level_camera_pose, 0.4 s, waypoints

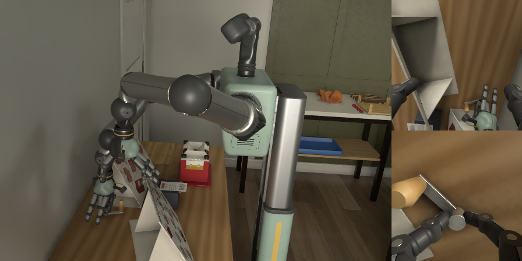R -312 886 1399, 0 100 0, -36 0 -93, 14, tips 0 -17 144, 23 97 134, 0 14 145, -23 97 134. L -192 604 1135, 1 100 1, -100 1 1, 106, tips 0 69 145, 23 -103 129, 0 -54 146, -23 -104 128. Base. Camera 909, 2 35 94, 100 -6 0
R422721600500600500464500407014t500500500i500500500m500500500r500500500 L452651534501600501400501501106t500500500i500500500m500500500r500500500 B500500500

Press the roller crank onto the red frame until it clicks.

R422721600500600500464500407000t500526486i500489508m500462477r500490507 L452651534501600501400501501105i500499499
